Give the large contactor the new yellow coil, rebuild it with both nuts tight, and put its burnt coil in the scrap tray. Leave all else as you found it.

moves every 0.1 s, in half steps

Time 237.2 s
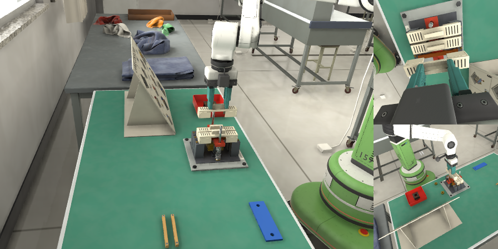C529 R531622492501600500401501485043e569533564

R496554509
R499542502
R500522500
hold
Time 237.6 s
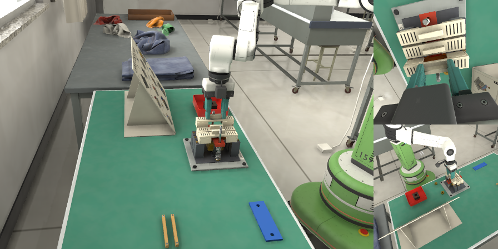C529 R530631494501600500401501485043e569539563

hold
hold
R500500500
R500506500
R500510498e499502496
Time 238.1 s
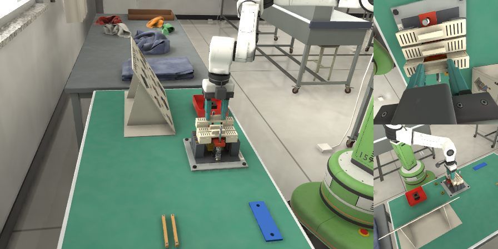C529 R530632494501600500401501485043e569539563

R500510498e499502496
R500508500e500502498
R500508502e500506498
R500508500e500504498
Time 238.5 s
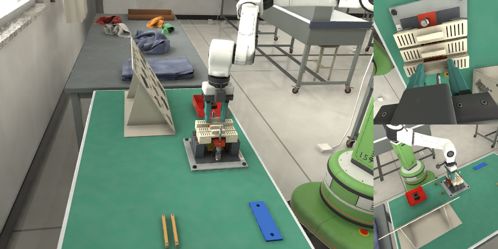C529 R530634494501600500401500485043e568540563

R500510500
R500510500
R500508500
R502510500
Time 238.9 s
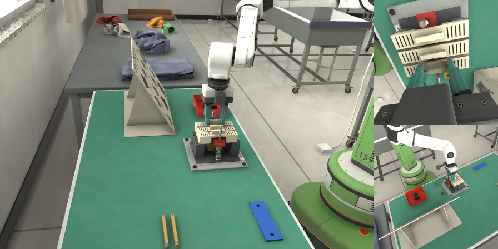C529 R530637494500600500401500485043e568542562

R502510500
R500506500
hold
R500500500
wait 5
R500500500500500500515
R500500500500500500511
hold
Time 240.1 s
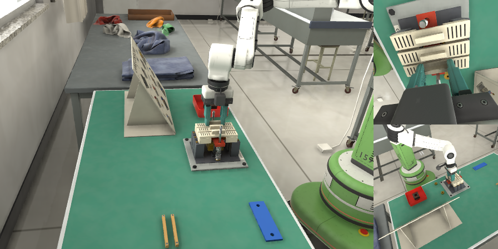C529 R530637494501600500401501485043e568542562

hold
hold
hold
R502486500
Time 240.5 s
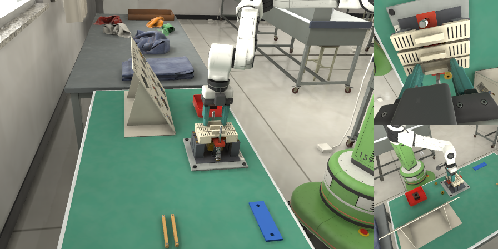C529 R530637494501600500401501485054e568542562

R501464498
R502446493
R506438482500500502500
R513444462500500502504
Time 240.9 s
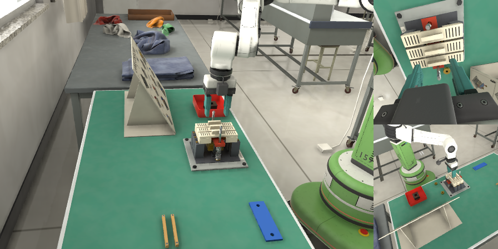C529 R531626491499600500401499485054e568537563

R522464439e485480464
R528490421e481498445
R532514412e480516433
R533530408500500500497e480526425
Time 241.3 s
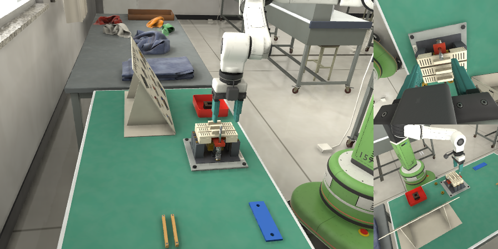C529 R537625474500600500401500485058e565536552

R535536405e485532419
R533534406e489532418
R533532406498500500507e493528417
R535538407e496534417
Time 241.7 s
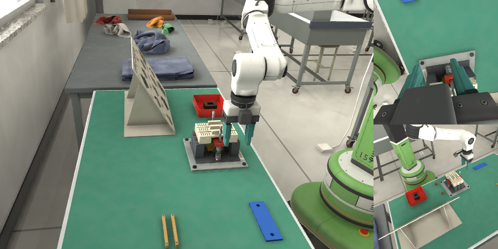C529 R544633454500600500401500485055e562543535

R533530406e502530413
R535534405e509536407
R533534406e513532410
R535536407e519530407
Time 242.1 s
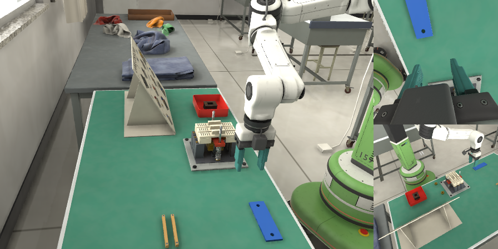C529 R551640433500600500401500485055e563549515

R535534405e525530406
R531530408e529528409
R529530417e533528416
R525524432e531520431
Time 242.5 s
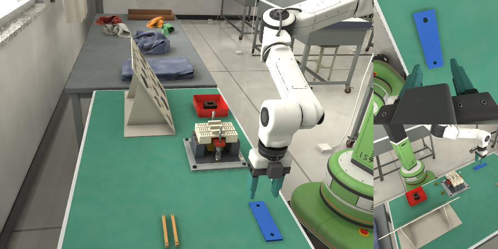C529 R558647415500600500401500485055e569556496

R519518452
R509508471
R503502489
hold
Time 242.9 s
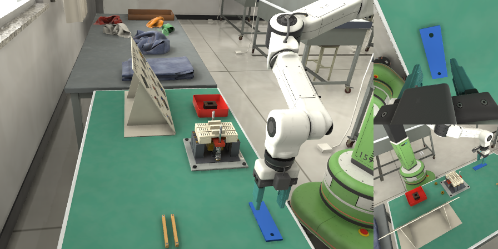C529 R560649410500600500401500485055e573558488

hold
hold
R500518500
R500536500
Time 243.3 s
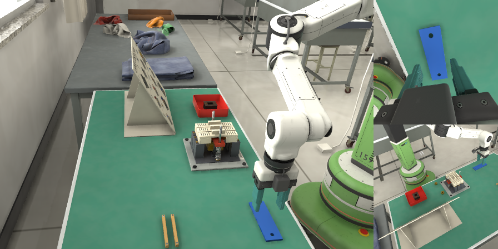C529 R560652410500600500401500484055e573559488

R500548500
R500546500
R500540502
R500530502
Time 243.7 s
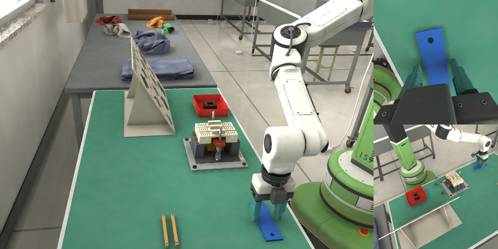C529 R560661410500600500401500484055e577565486

R500516500
R500506500
hold
R500500500500500500460
R502500500500500500460
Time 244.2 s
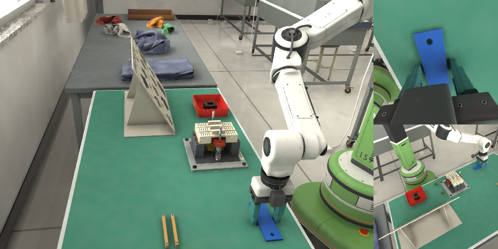C529 R560663410500600500401500485055e578566486

R502498500500500500460
hold
hold
R500500500500500500460
